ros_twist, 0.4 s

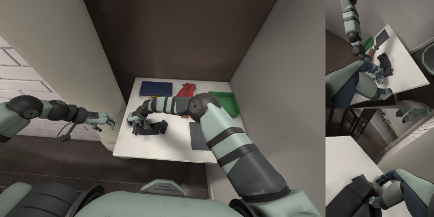R 463 198 17, -1 1 -100, 5 100 1, 41, tips 12 13 105, 20 65 105, 5 67 105, -8 34 54. L 362 288 153, 1 0 -100, -41 91 -1, 40, tips 13 -13 105, 20 -65 106, 5 -65 105, -8 -34 56. Base. Head 5 54. Camera 127 9 671, 58 4 -81, 8 -100 0

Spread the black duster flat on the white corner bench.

right_twist: {linear: {x: 0.000, y: 0.004, z: 0.000}, angular: {x: 0.00, y: 0.00, z: 0.00}}
right_gripper: {position: 0.043}
right_thumb: {thumb_x: -0.001, thumb_y: 0.004, thumb_z: 0.000}
right_index: {index_x: 0.000, index_y: 0.000, index_z: 0.000}
right_middle: {middle_x: 0.001, middle_y: -0.002, middle_z: 0.000}
right_ring: {ring_x: 0.000, ring_y: 0.000, ring_z: 0.000}
left_twist: {linear: {x: 0.000, y: 0.000, z: 0.000}, angular: {x: 0.00, y: 0.00, z: 0.00}}
left_gripper: {position: 0.040}
left_thumb: {thumb_x: 0.000, thumb_y: 0.000, thumb_z: 0.000}
left_index: {index_x: 0.000, index_y: 0.000, index_z: 0.000}
left_middle: {middle_x: 0.000, middle_y: 0.000, middle_z: 0.000}
left_ring: {ring_x: 0.000, ring_y: 0.000, ring_z: 0.000}
cmd_vel: {linear: {x: 0.000, y: 0.000}, angular: {z: 0.000}}
head: {pan: 0.00, tilt: 0.00}
